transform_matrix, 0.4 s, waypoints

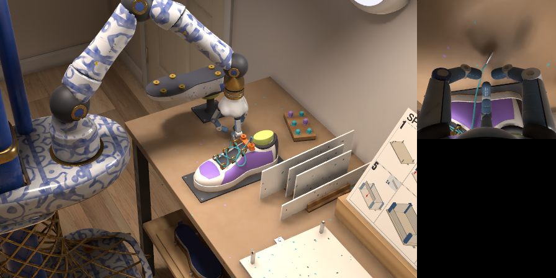R 526 -107 43, 0 1 -100, 80 -60 0, 20, tips 0 -18 133, 16 9 133, -16 9 133. Base. Camera -218 -1453 1313, 34 69 -65, 90 -43 2
matrix: 0.603 0.798 0.001 0.526 0.798 -0.603 0.007 -0.107 0.007 -0.003 -1.000 0.043; gripper: 0.020; thumb: 0.000 -0.018 0.133; index: 0.016 0.009 0.133; middle: -0.016 0.009 0.133
base: 0.000 0.000 0.000

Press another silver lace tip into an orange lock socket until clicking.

matrix: 0.611 0.792 0.001 0.523 0.792 -0.611 0.004 -0.110 0.004 -0.001 -1.000 0.019; thumb: 0.000 -0.017 0.133; middle: -0.015 0.009 0.132
